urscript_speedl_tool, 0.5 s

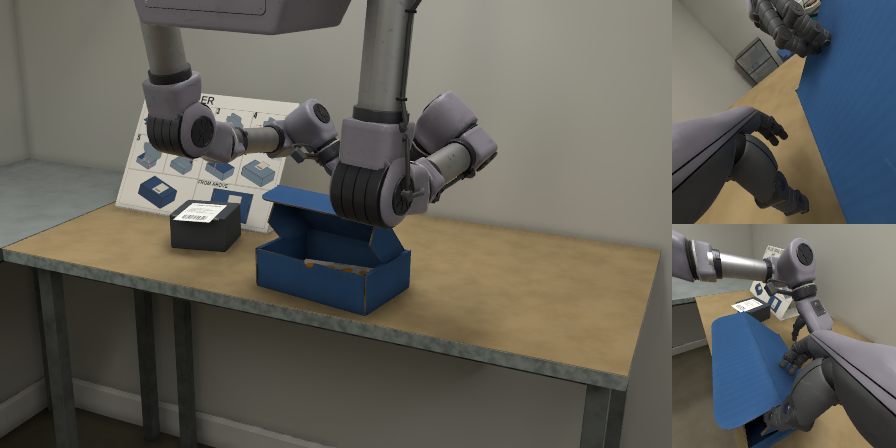R 60 447 1407, -43 88 -19, -23 9 97, 57, tips 15 11 124, 24 84 126, 5 82 126, -11 40 65, -27 38 58. L 44 535 1580, 0 100 0, -93 0 37, 80, tips 15 1 125, 25 -94 125, 5 -94 125, -11 -40 66, -27 -38 59. Base. Camera 1415, 0 32 95, 100 -1 0

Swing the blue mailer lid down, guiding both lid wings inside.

speedl(in_tool([-0.001, 0.001, 0.000, 0.03, -0.01, -0.03]), a=5) # right
rq_move(54) # right
set_thumb([0.000, -0.006, -0.001]) # right
set_index([0.001, 0.008, 0.000]) # right
set_middle([0.000, 0.006, 0.000]) # right
set_ring([0.000, 0.000, 0.002]) # right
set_little([0.000, 0.000, 0.005]) # right
speedl(in_tool([0.001, 0.007, -0.001, 0.00, 0.00, -0.04]), a=5) # left
rq_move(44) # left
set_thumb([0.000, 0.000, 0.000]) # left
set_index([0.000, 0.000, 0.000]) # left
set_middle([0.000, 0.000, 0.000]) # left
set_ring([0.000, 0.000, 0.000]) # left
set_little([0.000, 0.000, 0.000]) # left
set_base([0.000, 0.018, -0.060])
